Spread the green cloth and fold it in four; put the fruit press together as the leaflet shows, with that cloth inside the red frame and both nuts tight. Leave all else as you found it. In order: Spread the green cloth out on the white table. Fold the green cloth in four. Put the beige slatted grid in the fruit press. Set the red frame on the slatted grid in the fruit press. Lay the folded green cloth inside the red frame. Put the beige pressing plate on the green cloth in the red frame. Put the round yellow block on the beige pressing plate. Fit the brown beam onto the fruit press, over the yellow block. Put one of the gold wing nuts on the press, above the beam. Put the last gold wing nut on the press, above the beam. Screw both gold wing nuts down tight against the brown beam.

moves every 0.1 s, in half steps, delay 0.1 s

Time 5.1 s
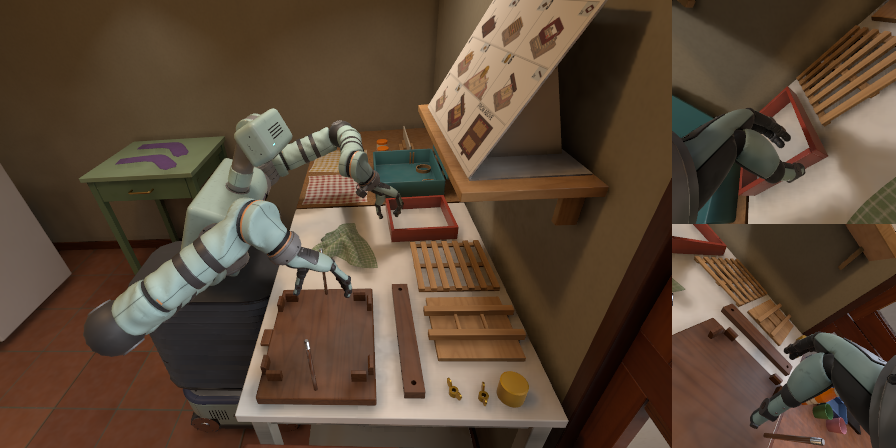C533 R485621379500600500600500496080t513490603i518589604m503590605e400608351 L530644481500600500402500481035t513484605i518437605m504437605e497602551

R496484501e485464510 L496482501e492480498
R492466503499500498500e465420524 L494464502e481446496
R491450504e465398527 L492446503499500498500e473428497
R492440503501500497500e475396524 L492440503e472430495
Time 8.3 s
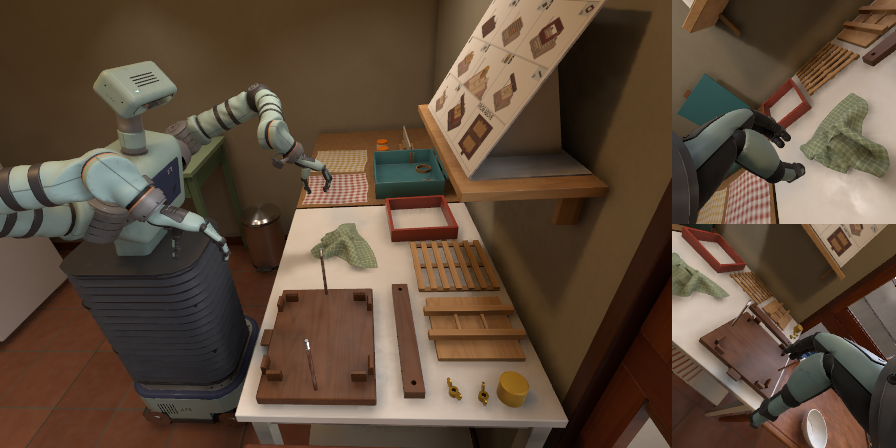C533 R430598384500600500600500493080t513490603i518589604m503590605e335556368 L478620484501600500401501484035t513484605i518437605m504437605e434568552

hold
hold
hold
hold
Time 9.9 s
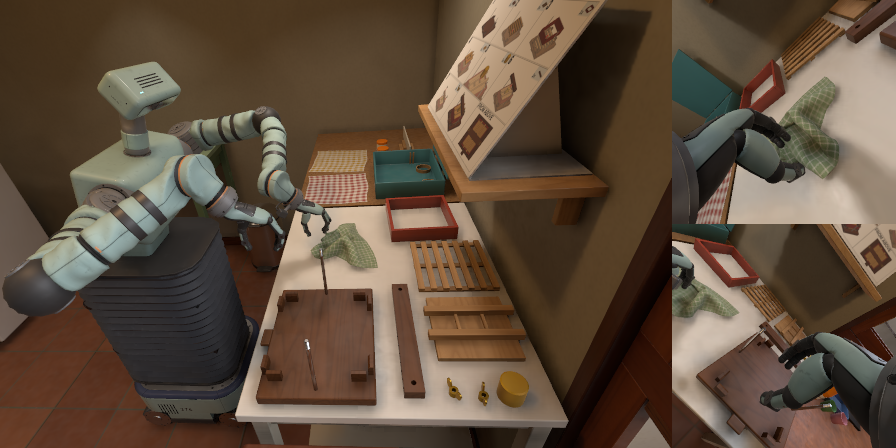C533 R456608403499600501600501504046t513510605i518569605m503569605e376586356 L475649470500600500404500472035t513484605i518437605m504437605e438581534

R573528571499488498500t500504500i500495500m500495500
R573532567499490498500i500499500m500498500
R573536564499490498500t501518496i500489498m500496499
R572540562501488497500t500501500i500499500m500498500 L498498501
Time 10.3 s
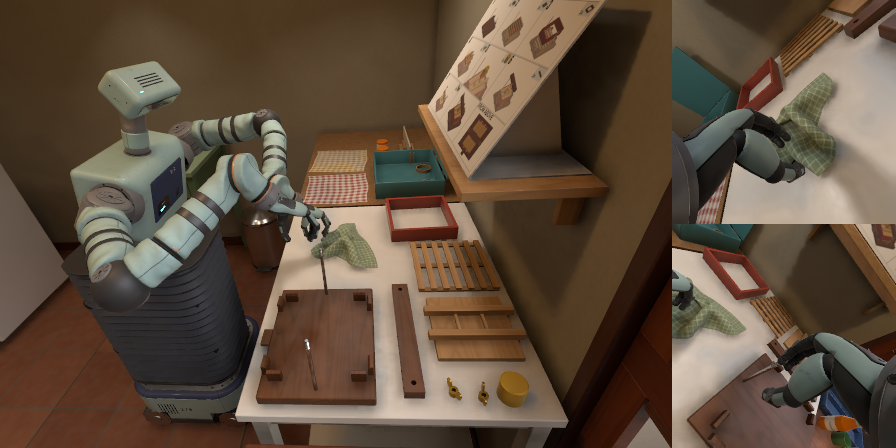C533 R473616419499600500599501512036t513515605i518564605m503565605e399598365 L475651470500600500404500472035t513484605i518437605m504437605e438583534

R571542561501488497500t500510498i500493499m500495499
R569546562499490498500t499492501i500504501m500500501
R568550560499490498500
R567552558501490497500
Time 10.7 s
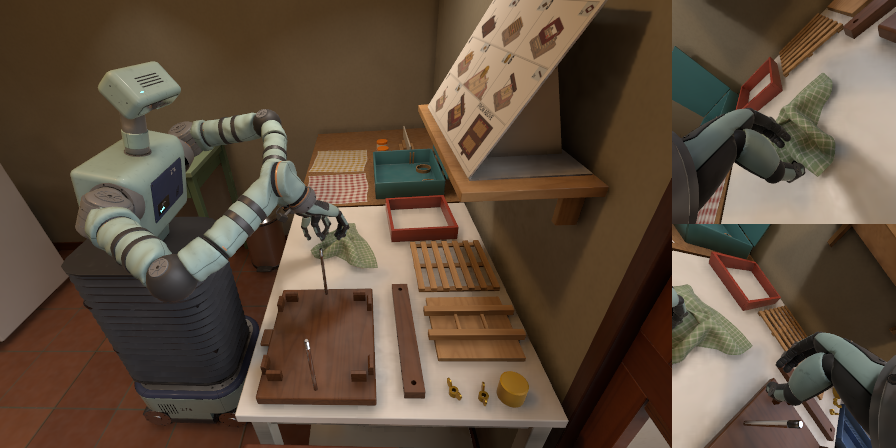C533 R489626432499600500598501520027t513521604i518560605m504562605e413606379 L475651470500600500404500472035t513484605i518437605m504437605e438583533

R566554557501488497500
R565554555499488496500i500501500
R563556553498490497500
R556552549499492498500
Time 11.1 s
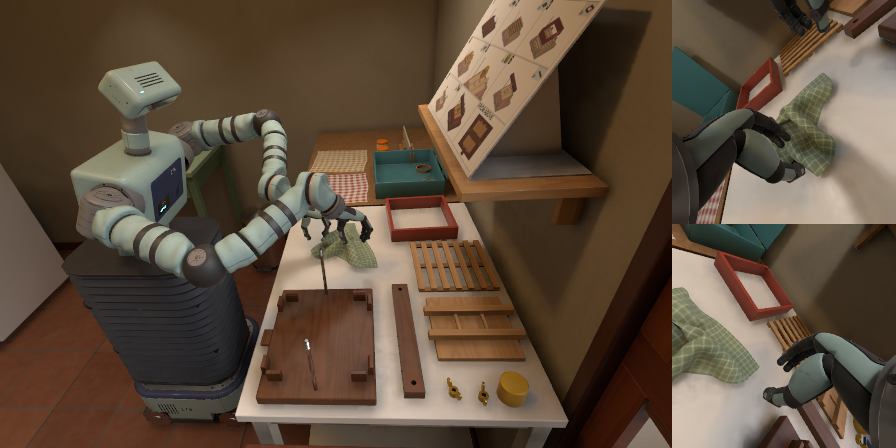C533 R504639444499600500596501528035t512515604i518563605m503563606e422613395 L475651470500600500404500472035t513484605i518437605m504437605e438583533

R544548540501492497500
R528542522
R510532508499498496500
R502516499
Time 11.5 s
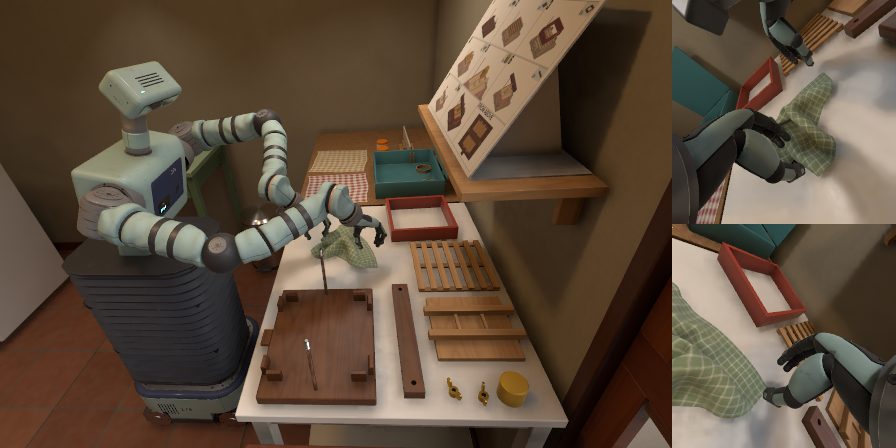C533 R513650452499600500595501532035t512515604i518563605m503563606e427615408 L475651470500600500404500472035t513484605i518437605m504437605e438583533

R499502498
hold
hold
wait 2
R496494501
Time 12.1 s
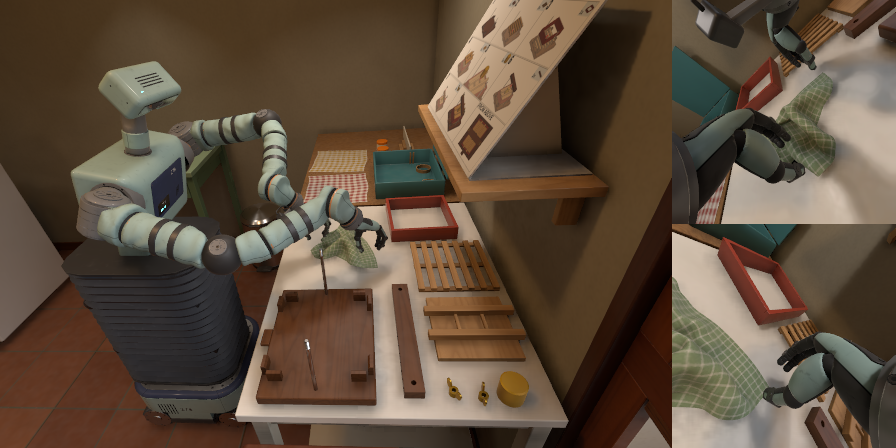C533 R513651451500600500595500532035t512515604i518563605m503563606e427617408 L475651470500600500404500472035t513484605i518437605m504437605e438583533

R494492502
hold
hold
R496500501 L496500501
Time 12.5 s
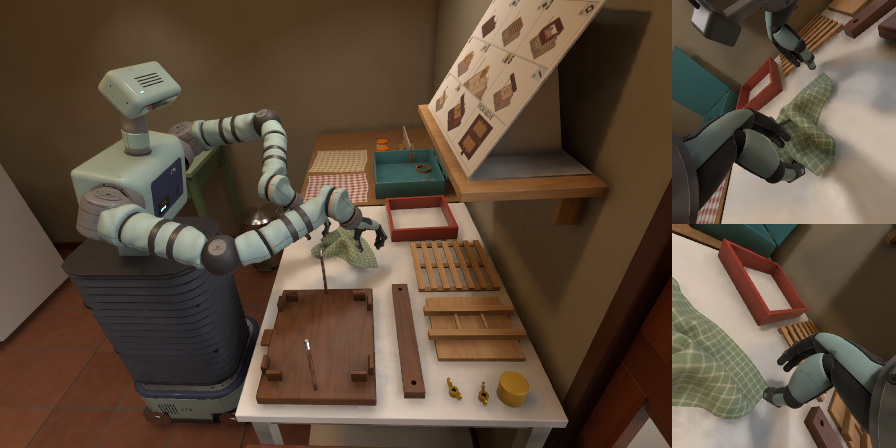C533 R513651452500600500595500532035t512515604i518563605m503563606e427617408 L475651470500600500404500472035t513484605i518437605m504437605e438583533

R491520501 L494520499
R489542502500498500500 L491542497500498500500
R489548502 L491548497
R491542501500498500500 L493540497
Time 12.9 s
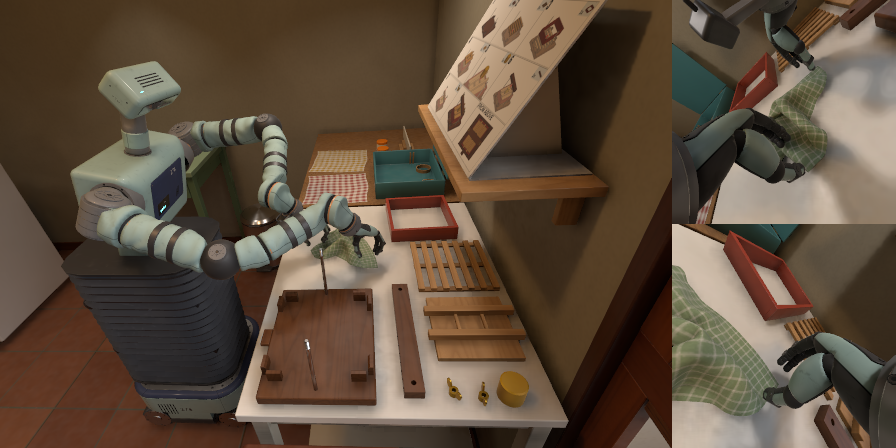C533 R512658452500600500594500533035t512515604i518563605m503563606e426620408 L473658469500600500404500471035t513484605i518437605m504437605e438586532

R494534502 L496532501
R494526502 L496526501499500498500
R494514502 L496514501
L497506502m500499500
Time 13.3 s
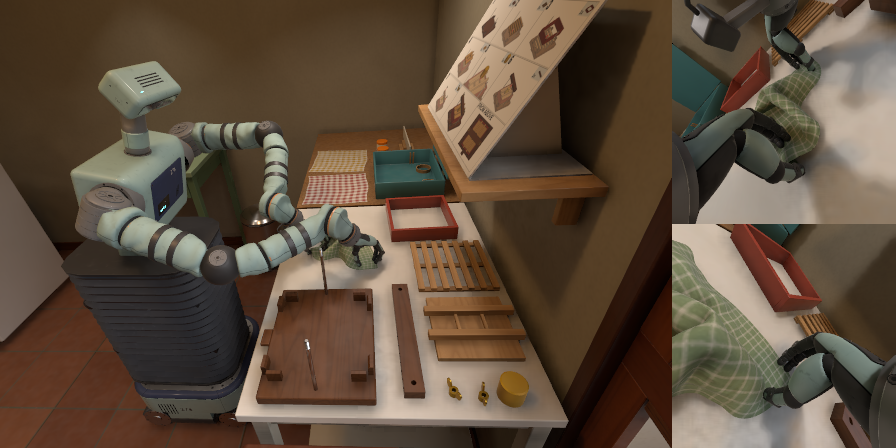C533 R511664452500600500594499533035t512515604i518563605m503563605e424624408 L473664469501600500404500471034t513484604i518437605m504437605e439591530

hold
Lt500502500
Lm500499501
R498502501t501499501 L498502501t500502500i500499501
R498498501t501502500i500498500m500498500 L498498501t500499501i500502501m500501501
Rt501504500i500495500m500495500 Lt500496500i500504500m500504500
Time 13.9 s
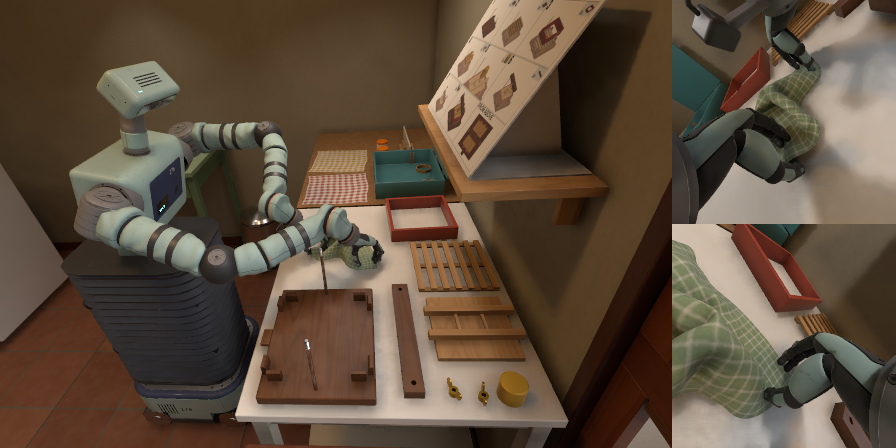C533 R511664452500600500594500533035t512516604i518563605m503563605e424624408 L473664469501600500404500471034t513484604i518437605m504437605e439591530

R498498501t501505500 Lt500495500i500506500m500505500
Ri500495500m500495500 Lt500495500i500506500m500505500
Rt500504500i500495500m500495500 Lt500495500i500506500m500505500
Rt500504500i500495500m500495500 Lt500496500i500506500m500505500
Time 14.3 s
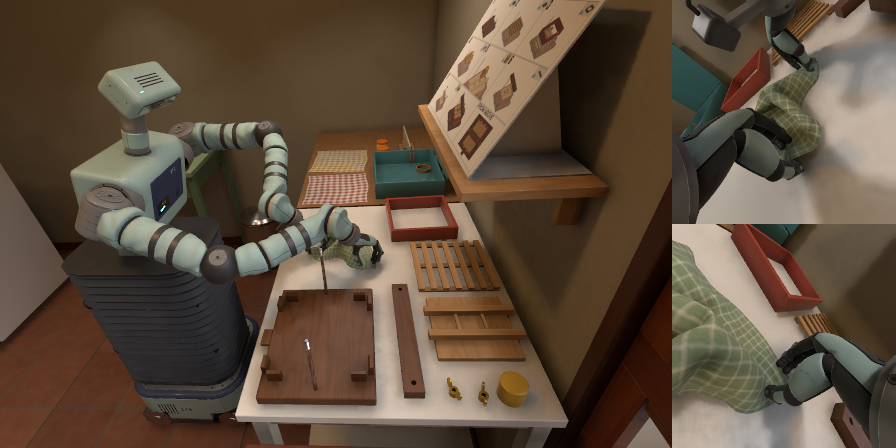C533 R511664452500600500594500533026t513519604i518558605m503558605e424624408 L473664469501600500404501471026t513480605i518442606m504442605e439591530

Rt500504500i500495500m500495500 Lt500495500i500506500m500505500
Rt500504500i500495500m500495500 Li500506500m500505500
Rt500504500i500495500m500495500 Lt500495500i500507500m500505500
Rt500505500i500495500m500495500 Lt500495500i500507500m500505500
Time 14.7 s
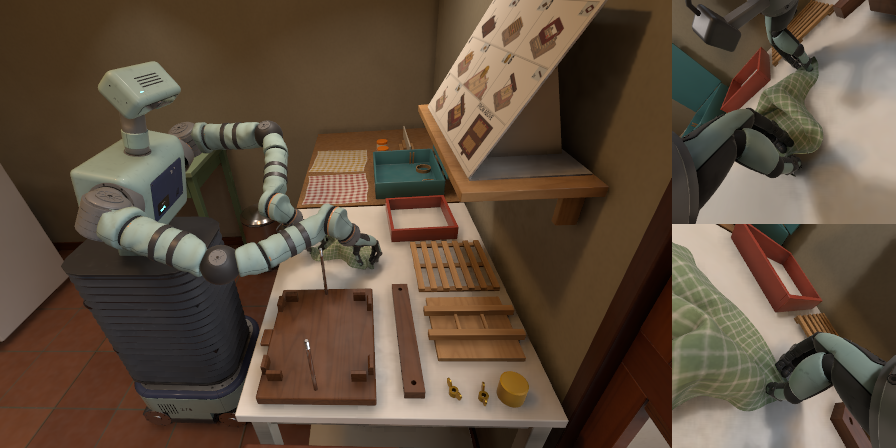C533 R511664452500600500594500533017t513523604i518553605m503552605e424624408 L473664469501600500404501471015t513475605i518448606m504448605e439591530

Rt500505500i500495500m500495500 Lt500495500i500507500m500505500
Rt500505500i500495500m500495500 Lt500495500i500508499m500505500
Rt500505500i500494500m500495500 L498500501t500494500i500509498m500505500
Rt500505500i500494500m500495500 Lt500494500m500505500
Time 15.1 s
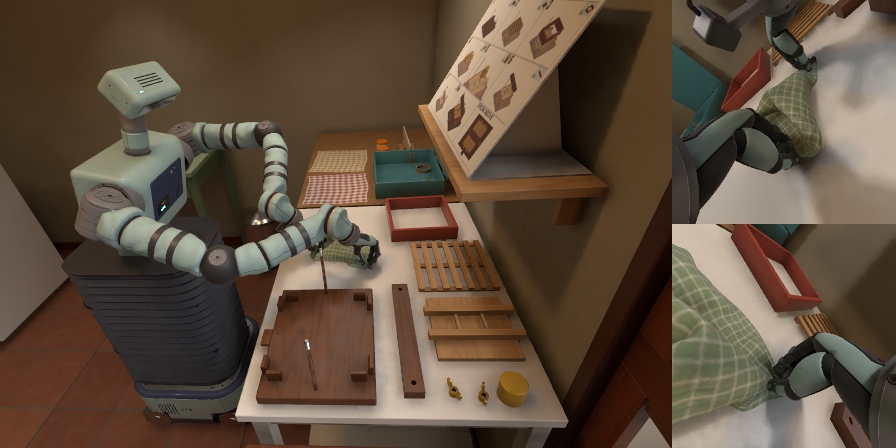C533 R511664452500600500594500533006t513527605i518547606m503546605e424624408 L473664469501600500404501471004t513470605i518455606m504454605e439591531

Rt500506500i500494499m500495500 Lt500493500m500505500
Rt500507499i500494498m500494499 Lt500491499m500505500
Rt500508499 Lt501492498m500502499
Rt500506498m500498499 Lt501485495i499510496m500505497
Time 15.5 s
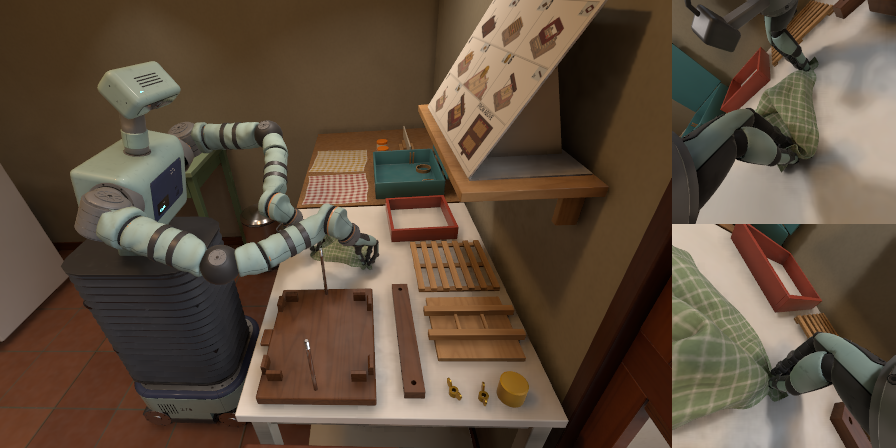C533 R511664452500600500594500533000t513531605i518542605m503541606e424623408 L473664469500600500404500471000t512468606i518458606m504459606e439591530

Rt501512496i499492497m501497498 Lt502479493i498513495m500507497
Rt501517494i498489495m501495497 Lm501507497
Rt501517494i498489495
Ri498489495 Lt502480493
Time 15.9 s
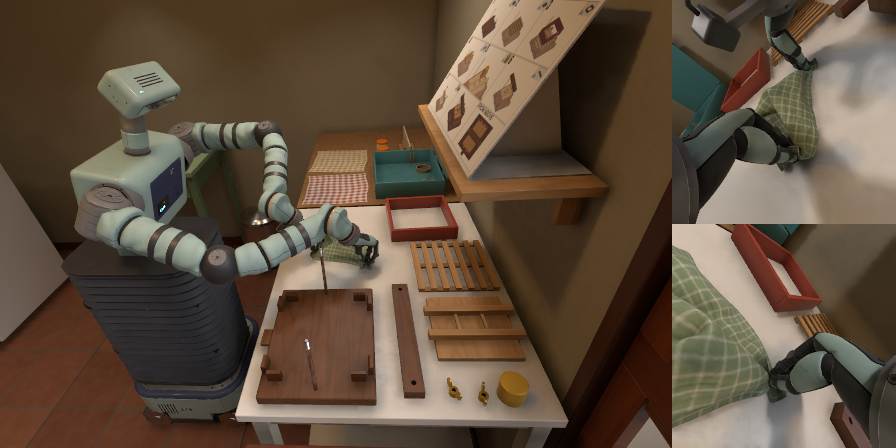C533 R511664452500600500594500533000t513531605i519541605m504540606e424623408 L473664469500600500404500471000t512467606i519459605m503460606e439591530

Lt502479493m500507497
Rt501517494m500494497
Ri495492496
hold
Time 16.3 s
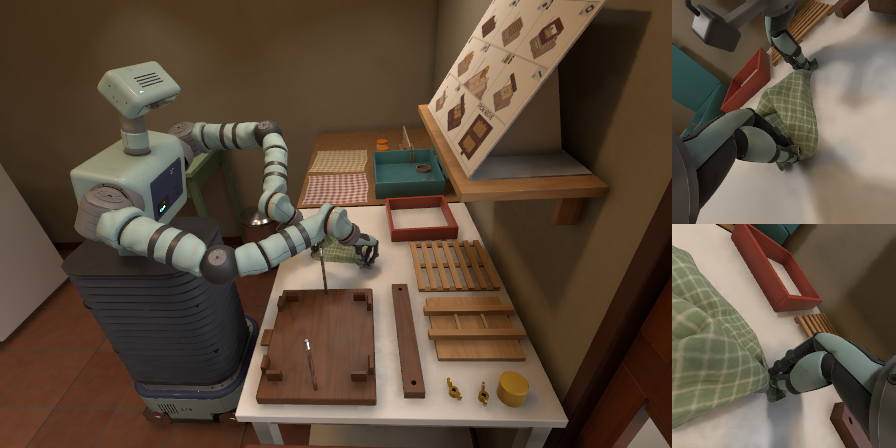C533 R511664452500600500594500533000t513532605i522539604m504540606e424623408 L473664469500600500404500471000t512467606i519459605m503460606e439591530

Ri496491496
Ri498489495 L498502504
R498500501
hold
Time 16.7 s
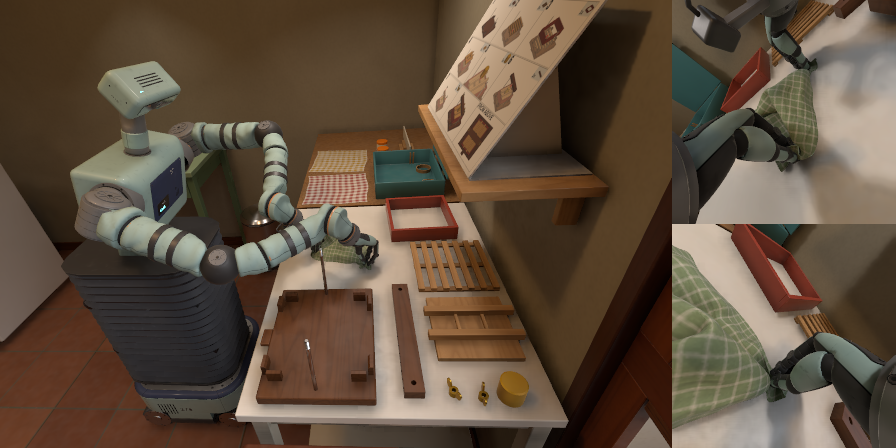C533 R511664452500600500594500533000t512532605i519540605m503540605e424623408 L473664469501600500404500471000t512467606i519459605m503461606e439591531

hold
R500476500499504498500 L505478507502504499500
R504450495501510497500 L512452514501510497500
R507424493502514496500 L518426519499516496500
R506408491501516494500 L523410523501520494500
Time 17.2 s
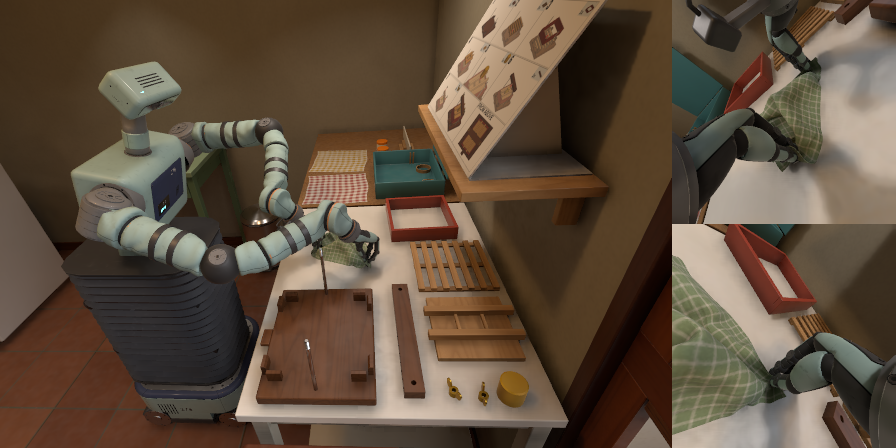C533 R512659451501600500595499530000t513532605i520540605m503540605e425622407 L475660470501600500403501474000t512466606i519459605m503461606e439588533

R506404491500522493500 L533408526502524492500
R508410490500526493500 L541410528500526493500
R508416490499526491500 L548414530500528493500
R508418490499526491500 L553416531499530491500
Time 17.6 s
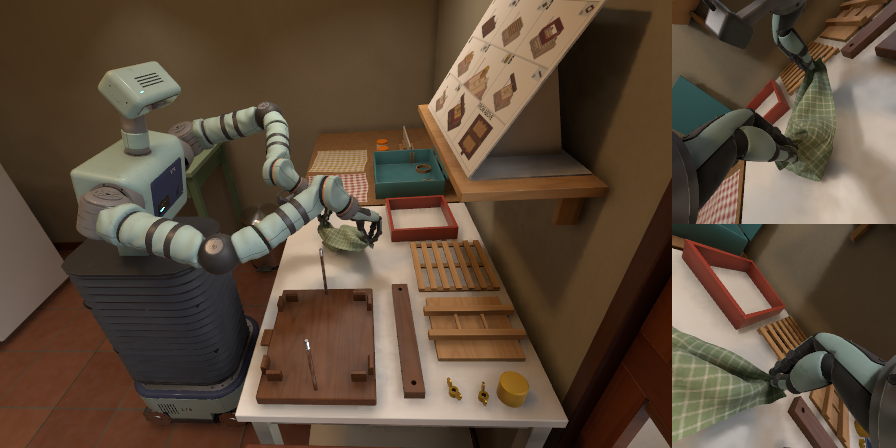C533 R514640449506600500599494514000t513532605i520540605m503540605e427613406 L482640475506600500401506492000t512466606i519459605m503461606e438579545

R508418490499526491500 L553418531499530491500
R508416490499526491500 L553418531499530491500
R508418490500526490500 L553418531499530491500e492490535
R508420490500526490500 L553418531498530489500e494492526
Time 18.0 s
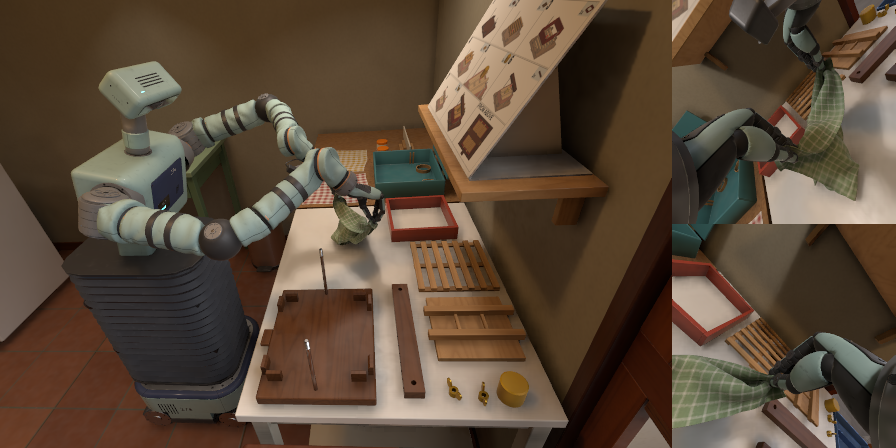C533 R517622446513599498599487494000t513532605i520540605m503540605e429604408 L495622482512599497402513515000t512466606i519459605m503461606e437576556

R509426492499526491500 L556422529499530488500
R508432494497526492500 L558430528499528491500
R509440496498522494500 L560442527497524492500
R511444498498518494500 L560448524497522492500
